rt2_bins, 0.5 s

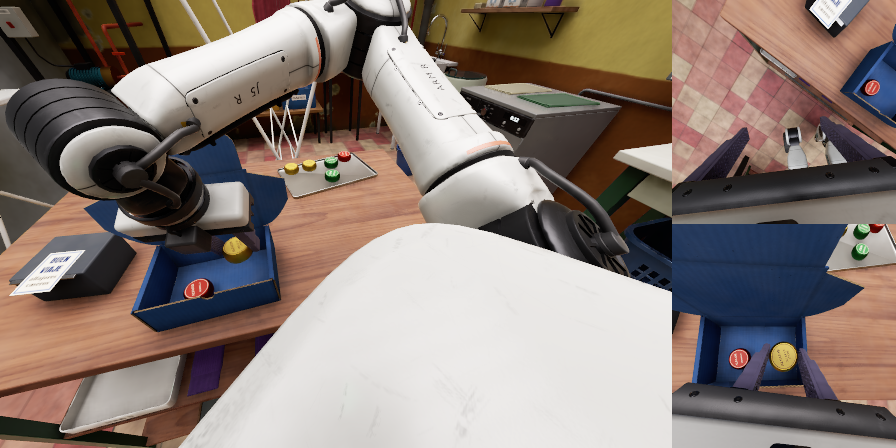R 404 -196 916, 27 -34 -90, -76 -65 2, 50. L 441 155 1000, 0 0 -100, 0 -100 0, 128. Base. Head -57 43. Camera 115 -69 1214, 39 -61 -68, -84 -54 0

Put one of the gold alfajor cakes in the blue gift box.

0 132 136 126 130 126 127 156 128 128 128 128 128 128 0 128 128 128 128 128
